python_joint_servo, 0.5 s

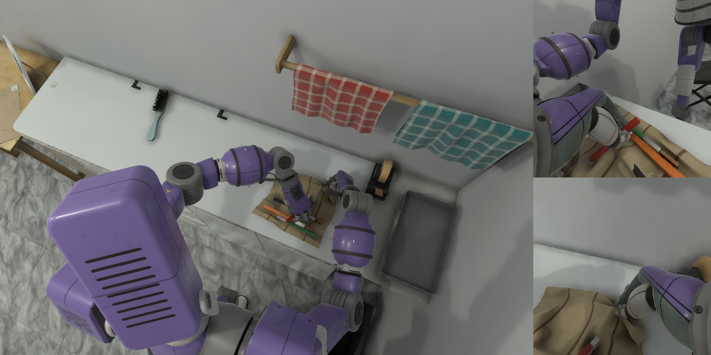R joints 43 21 -18 80 43 -63 21, 554 -142 834, -12 48 -87, 99 -1 -14, 0, tips 14 41 125, 20 52 126, 4 51 125, -12 47 122. L joints 82 7 -87 57 113 -73 -81, 414 -75 850, -18 0 -98, 52 85 -10, 5, tips 16 -37 124, 21 -58 125, 4 -57 125, -13 -55 121. Torso joints 485. Base. Camera 144 -190 1965, 30 21 -93, 39 -92 -8
right.servo_j([0.747, 0.372, -0.306, 1.401, 0.754, -1.100, 0.374])
right.gripper.move(0.000)
right.move_thumb(0.014, 0.041, 0.125)
right.move_index(0.020, 0.052, 0.126)
right.move_middle(0.004, 0.051, 0.125)
right.move_ring(-0.012, 0.047, 0.122)
left.servo_j([1.426, 0.131, -1.512, 0.987, 1.964, -1.275, -1.414])
left.gripper.move(0.005)
left.move_thumb(0.016, -0.037, 0.124)
left.move_index(0.021, -0.058, 0.125)
left.move_middle(0.004, -0.057, 0.125)
left.move_ring(-0.013, -0.055, 0.121)
torso.move(0.485)
base.move(0.000, 0.000, 0.000)

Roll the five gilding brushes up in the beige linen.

right.move_thumb(0.017, 0.061, 0.117)
right.move_index(0.020, 0.039, 0.121)
right.move_middle(0.005, 0.046, 0.123)
left.servo_j([1.419, 0.186, -1.514, 1.092, 1.950, -1.253, -1.368])
left.gripper.move(0.000)
left.move_thumb(0.016, -0.052, 0.119)
left.move_index(0.020, -0.049, 0.122)
left.move_middle(0.004, -0.054, 0.123)
left.move_ring(-0.013, -0.054, 0.120)
